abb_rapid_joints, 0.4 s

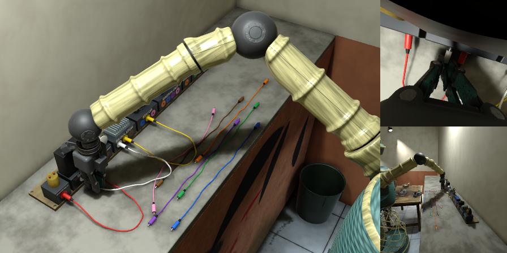R joints 125 11 40 80 -46 -61 53, 868 -27 1062, 5 -1 -100, -18 -98 0, 10. Torso joints 669. Base. Camera 289 648 2053, 28 -68 -67, -92 -38 0
MoveAbsJ [124.9,10.8,39.8,80.0,-45.5,-61.0,52.9], vmax, fine, tool0;
g_MoveTo 9.9;
Set_torso [669.2];
Set_base [0.0,0.0,0.0];

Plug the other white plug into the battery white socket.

MoveAbsJ [123.6,10.0,39.6,76.8,-45.3,-61.8,51.4], vmax, fine, tool0;
g_MoveTo 0.0;
